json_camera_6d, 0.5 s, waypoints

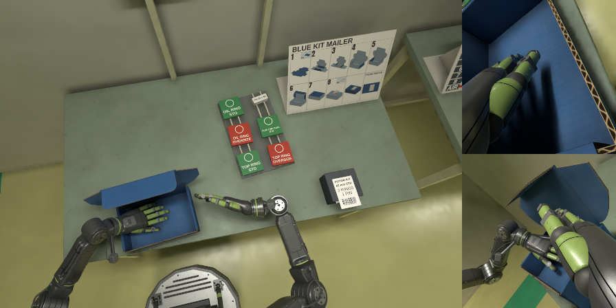R -58 225 952, -73 67 -15, -68 -70 20, 30, tips 56 104 74, 27 143 97, 4 154 101, -18 145 97, -40 123 85. L -341 281 1127, -4 33 94, -91 39 -17, 31, tips 56 -104 75, 27 -143 97, 4 -157 98, -18 -144 98, -40 -123 85. Base. Camera 1945, 0 -34 -94
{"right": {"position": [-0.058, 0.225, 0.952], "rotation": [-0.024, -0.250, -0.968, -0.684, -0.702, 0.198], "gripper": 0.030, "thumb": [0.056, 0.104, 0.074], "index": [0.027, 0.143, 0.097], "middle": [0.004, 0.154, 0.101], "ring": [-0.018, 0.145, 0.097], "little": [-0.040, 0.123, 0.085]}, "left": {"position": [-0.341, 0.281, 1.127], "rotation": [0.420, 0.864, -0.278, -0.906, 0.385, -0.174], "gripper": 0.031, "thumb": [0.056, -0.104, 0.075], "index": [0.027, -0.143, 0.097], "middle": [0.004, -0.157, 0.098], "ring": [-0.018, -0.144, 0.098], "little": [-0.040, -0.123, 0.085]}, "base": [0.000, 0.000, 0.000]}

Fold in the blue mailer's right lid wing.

{"right": {"position": [-0.029, 0.148, 1.001], "rotation": [-0.027, -0.251, -0.968, -0.661, -0.721, 0.206], "gripper": 0.030, "thumb": [0.056, 0.104, 0.075], "index": [0.027, 0.143, 0.097], "middle": [0.004, 0.154, 0.101], "ring": [-0.017, 0.145, 0.097], "little": [-0.040, 0.122, 0.085]}, "left": {"position": [-0.351, 0.295, 1.145], "rotation": [0.419, 0.856, -0.301, -0.895, 0.334, -0.295], "gripper": 0.016, "thumb": [0.055, -0.104, 0.074], "index": [0.023, -0.137, 0.104], "middle": [0.011, -0.124, 0.124], "ring": [-0.018, -0.141, 0.101], "little": [-0.040, -0.123, 0.085]}, "base": [0.000, 0.000, 0.000]}
